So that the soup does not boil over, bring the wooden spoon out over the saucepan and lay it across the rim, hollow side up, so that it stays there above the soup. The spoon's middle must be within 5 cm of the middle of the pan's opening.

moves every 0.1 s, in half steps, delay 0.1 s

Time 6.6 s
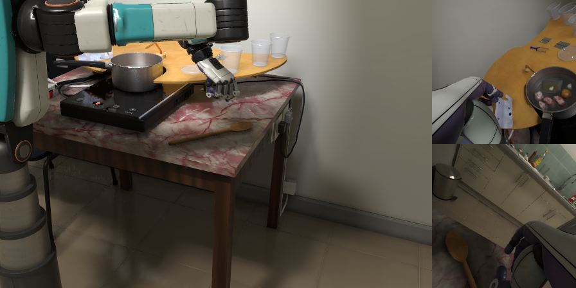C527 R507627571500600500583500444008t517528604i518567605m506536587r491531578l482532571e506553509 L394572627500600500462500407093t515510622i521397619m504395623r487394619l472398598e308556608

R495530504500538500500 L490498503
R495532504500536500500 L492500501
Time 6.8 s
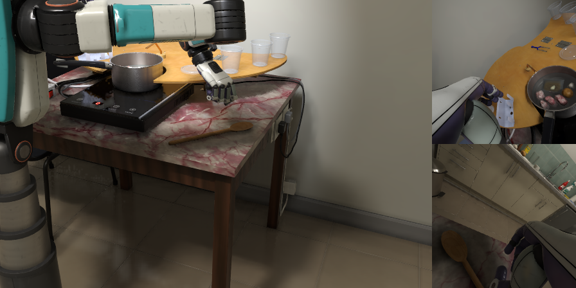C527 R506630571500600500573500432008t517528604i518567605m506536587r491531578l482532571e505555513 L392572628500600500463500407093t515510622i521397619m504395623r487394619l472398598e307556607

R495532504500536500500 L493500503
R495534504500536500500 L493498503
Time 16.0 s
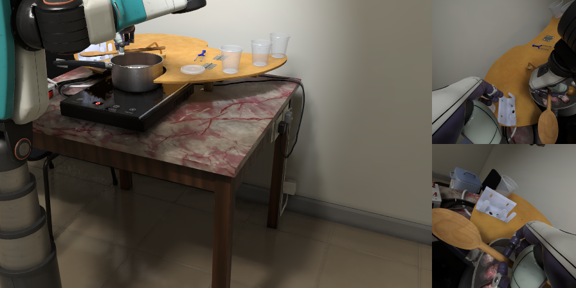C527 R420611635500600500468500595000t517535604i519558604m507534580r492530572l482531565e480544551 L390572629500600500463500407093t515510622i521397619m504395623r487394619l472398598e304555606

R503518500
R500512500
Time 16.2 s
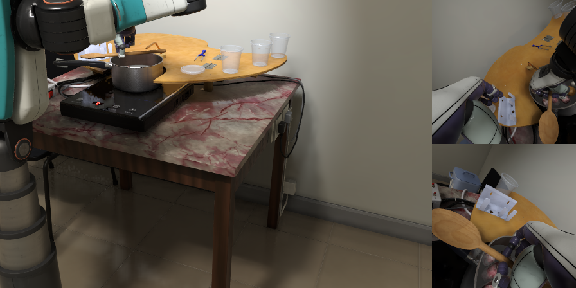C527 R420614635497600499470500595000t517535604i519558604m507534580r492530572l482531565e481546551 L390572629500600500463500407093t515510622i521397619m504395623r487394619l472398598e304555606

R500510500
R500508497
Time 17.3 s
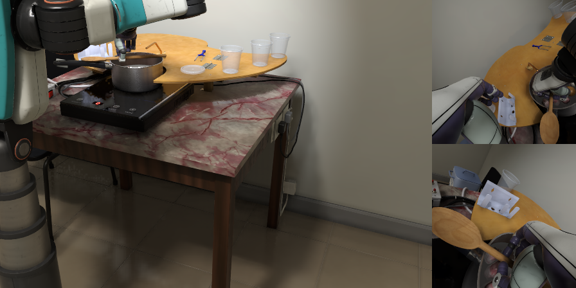C527 R420617636497600500470500595000t517535604i519558604m507534580r492530572l482531565e481548551 L390572629500600500462500407093t515510622i521397619m504395623r487394619l472398598e304555606

Rt500498499i500501500l500500501
Rt500498500
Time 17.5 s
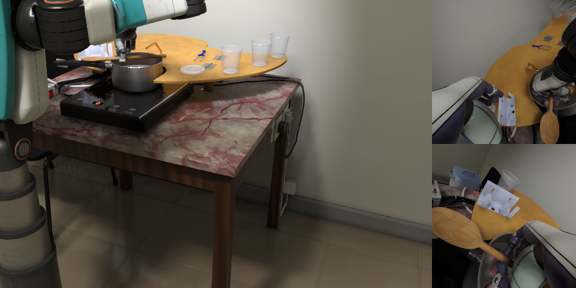C527 R420617635497600499470500595000t517535604i519559604m507534580r492530572l482531564e481548551 L390572629500600500462500407093t515510622i521397619m504395623r487394619l472398598e304555606

Rt500496500i499503501
Rt500498500i499504501m500501502r500500502l501500501
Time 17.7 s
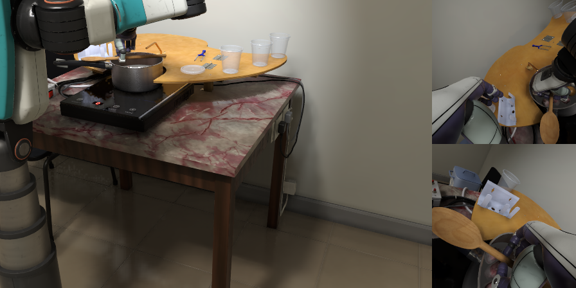C527 R420617635497600499470500595000t517533604i519559604m507534580r492530572l481531565e481548551 L390572629500600500462500407093t515510622i521397619m504395623r487394619l472398598e304555606

Rt501500500m500501503r500501503l501501502
Rt500501500m500501503l501501502
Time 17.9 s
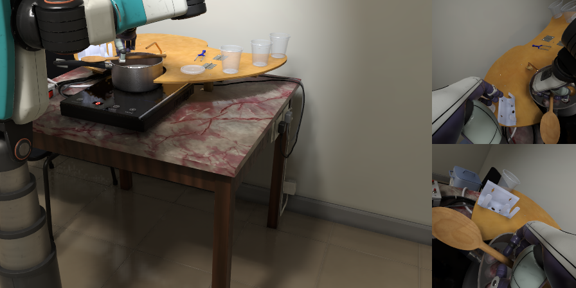C527 R420617635497600499470500595001t517531604i519562604m507534580r492530572l482531565e481548551 L390572629500600500462500407093t515510622i521397619m504395623r487394619l472398598e304555606

R498494499t500498500i499504500m500501503r499501503l500501502
R500488500t500494501i499507501m500501503r499501503l500501502
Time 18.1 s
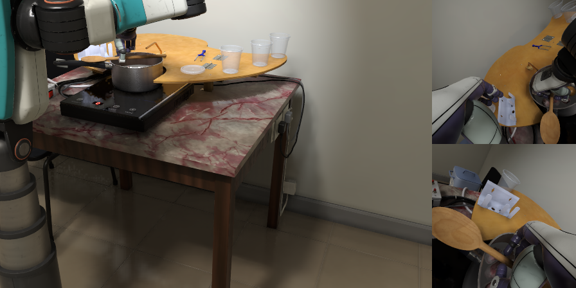C527 R420617635497600499470500595002t518532604i518563605m507535582r492531574l482532566e481548551 L390572629500600500462500407093t515510622i521397619m504395623r487394619l472398598e304555606

R500476500t499491501i498509501m500501503
R501462498t499490502i499510500m500501503l500500502
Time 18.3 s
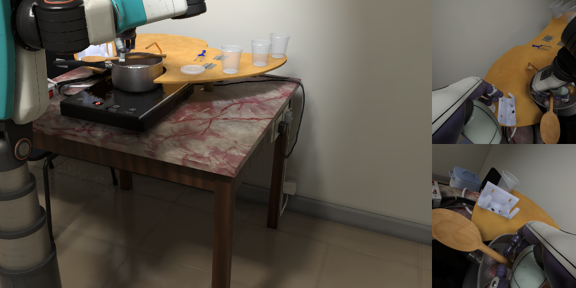C527 R420616636497600500470500595006t518529604i518567605m507535584r491531576l482532567e481548551 L390572629500600500463500407093t515510622i521397619m504395623r487394619l472398598e304555606

R507446493t499492501i499508499r500500501
R517430483i499505500e520462475
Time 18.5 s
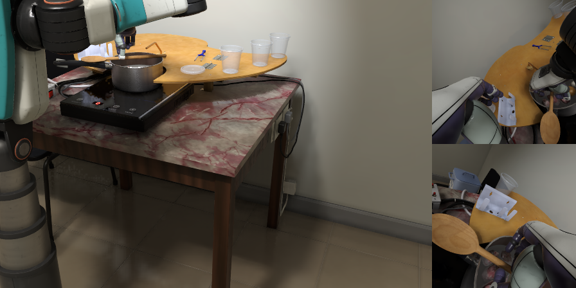C527 R420612636497600499470500595016t517523605i517573606m507536586r491531577l482533568e481546551 L390572629500600500463500407093t515510622i521397619m504395623r487394619l472398598e304555606

R533428467l501500501e532456461 L500498497
R549440451e545468443
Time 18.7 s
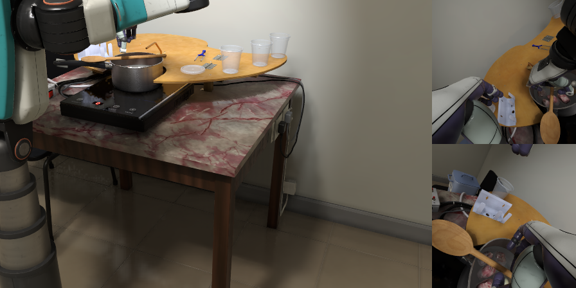C527 R422605634497600500470499595022t517519606i516577605m507536587r491531578l482532569e483542548 L390572629500600500462500407093t515510622i521397619m504395623r487394619l472398598e304555606

R557458447499500502500l500500501e547480437
R555466450l500500501
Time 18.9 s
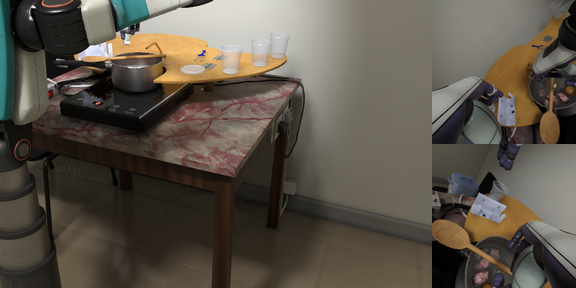C527 R427598629497600500470499595023t517518606i516578606m507536587r491531578l482532570e488538542 L390572629500600500462500407093t515510622i521397619m504395623r487394619l472398598e304555606

R544476458
R531480470
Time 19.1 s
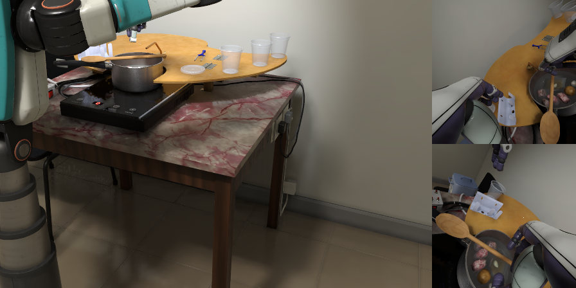C527 R433595623496600500470499595023t517518606i516578606m507536587r491531578l482532570e493537535 L390572629500600500463500407093t515510622i521397619m504395623r487394619l472398598e304555606

R517492480
R509496491
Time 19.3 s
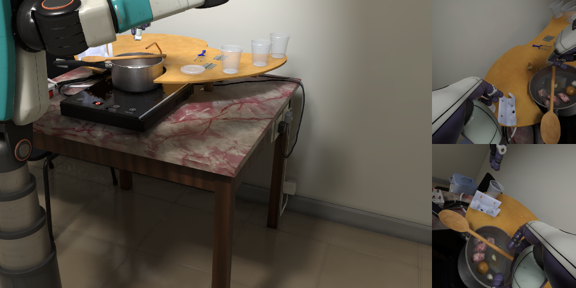C527 R437592620496600500470499595023t517518606i516578606m507536587r491531578l482532570e495537531 L390572629500600500463500407093t515510622i521397619m504395623r487394619l472398598e304555606

hold
hold
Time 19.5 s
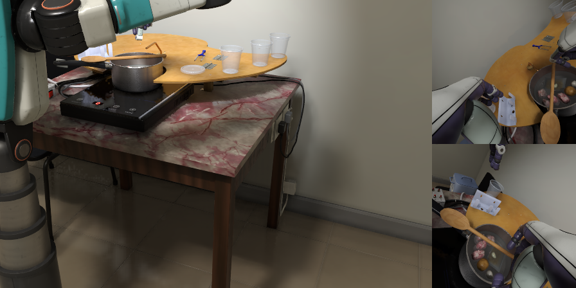C527 R438592619496600500470499595023t517518606i516578606m507536587r491531578l482532570e496537530 L390572629500600500463500407093t515510622i521397619m504395623r487394619l472398598e304555606

hold
hold
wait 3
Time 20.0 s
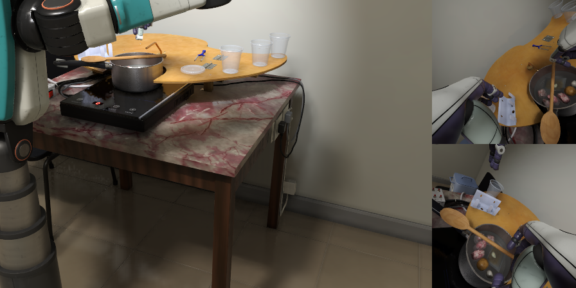C527 R438592619496600499470499595023t517518606i516578606m507536587r491531578l482532570e496537530 L390572629500600500463500407093t515510622i521397619m504395623r487394619l472398598e304555606

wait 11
R498498499
hold
hold
hold
hold
hold
hold
L498498499
done
